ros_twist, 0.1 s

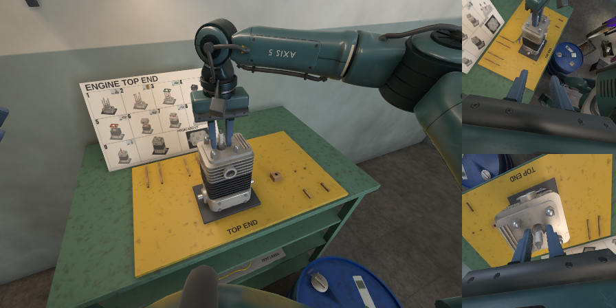R 484 -33 227, 0 1 -100, -12 99 1, 25. L 306 208 408, 33 -58 -74, -87 -50 0, 40. Base. Head -7 41. Camera 113 -10 513, 75 -9 -66, -12 -99 0

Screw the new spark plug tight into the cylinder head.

right_twist: {linear: {x: -0.001, y: 0.001, z: 0.005}, angular: {x: 0.00, y: 0.00, z: 0.09}}
right_gripper: {position: 0.009}
left_twist: {linear: {x: 0.000, y: 0.000, z: 0.000}, angular: {x: 0.00, y: 0.00, z: 0.00}}
left_gripper: {position: 0.040}
cmd_vel: {linear: {x: 0.000, y: 0.000}, angular: {z: 0.00}}
head: {pan: 0.00, tilt: 0.00}
